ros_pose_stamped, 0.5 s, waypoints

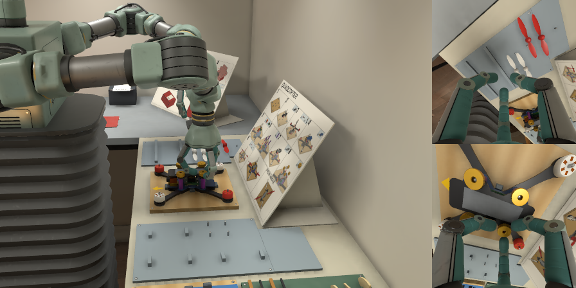R 468 -27 57, 0 0 -100, 98 -20 0, 29, tips 0 -23 133, 19 11 133, -20 11 132. L 448 304 130, 0 0 -100, 100 -5 0, 25, tips 0 21 147, 18 -10 147, -18 -10 146. Base. Camera 364 -1097 572, 12 92 -37, 99 -12 2
right_pose: {position: {x: 0.4681, y: -0.0270, z: 0.0570}, orientation: {x: 0.773, y: 0.634, z: 0.001, w: 0.001}}
right_gripper: {position: 0.0291}
right_thumb: {thumb_x: 0.0000, thumb_y: -0.0226, thumb_z: 0.1325}
right_index: {index_x: 0.0194, index_y: 0.0109, index_z: 0.1326}
right_middle: {middle_x: -0.0197, middle_y: 0.0113, middle_z: 0.1325}
left_pose: {position: {x: 0.4481, y: 0.3042, z: 0.1304}, orientation: {x: 0.724, y: 0.690, z: 0.002, w: 0.000}}
left_gripper: {position: 0.0254}
left_thumb: {thumb_x: 0.0000, thumb_y: 0.0208, thumb_z: 0.1468}
left_index: {index_x: 0.0178, index_y: -0.0104, index_z: 0.1467}
left_middle: {middle_x: -0.0178, middle_y: -0.0104, middle_z: 0.1463}
base: {forward: 0.0000, left: 0.0000, turn_left: 0.000}

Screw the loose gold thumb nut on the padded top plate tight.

right_pose: {position: {x: 0.4678, y: -0.0265, z: 0.0568}, orientation: {x: 0.466, y: 0.885, z: -0.001, w: 0.000}}
right_gripper: {position: 0.0293}
right_thumb: {thumb_x: 0.0000, thumb_y: -0.0225, thumb_z: 0.1324}
right_index: {index_x: 0.0197, index_y: 0.0110, index_z: 0.1327}
right_middle: {middle_x: -0.0201, middle_y: 0.0116, middle_z: 0.1329}
left_pose: {position: {x: 0.4481, y: 0.3041, z: 0.1304}, orientation: {x: 0.724, y: 0.690, z: 0.002, w: 0.000}}
left_gripper: {position: 0.0256}
left_thumb: {thumb_x: 0.0000, thumb_y: 0.0205, thumb_z: 0.1466}
left_index: {index_x: 0.0183, index_y: -0.0100, index_z: 0.1460}
left_middle: {middle_x: -0.0180, middle_y: -0.0103, middle_z: 0.1462}
base: {forward: 0.0001, left: 0.0000, turn_left: 0.000}
